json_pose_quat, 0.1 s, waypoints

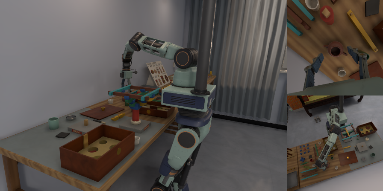R 601 -322 875, 0 0 -100, -88 47 0, 96. Base. Camera -245 1054 1273, 43 -87 -25, -89 -45 3
{"arm": {"position": [0.601, -0.322, 0.875], "rotation": [0.002, -0.515, 0.857, 0.001], "gripper": 0.096}, "base": [0.000, 0.000, 0.000]}

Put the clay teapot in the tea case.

{"arm": {"position": [0.600, -0.320, 0.843], "rotation": [0.001, -0.517, 0.856, 0.001]}, "base": [0.000, -0.001, 0.000]}
